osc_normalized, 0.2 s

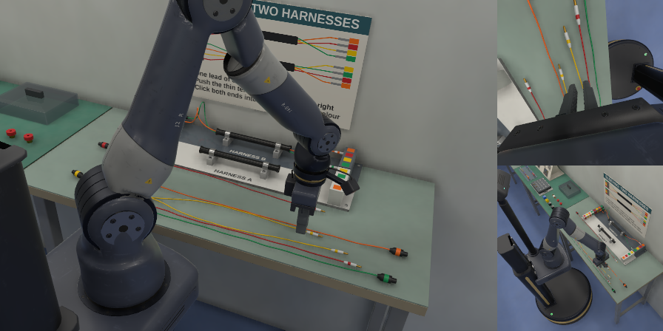R 351 -233 54, 0 0 -100, -98 -18 0, 14. Base. Camera -381 -430 691, 76 34 -55, 44 -89 6

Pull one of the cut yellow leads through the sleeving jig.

[0.009, -0.017, -0.110, -0.001, 0.007, 0.001, 0.74, 0.000, 0.000, 0.000]
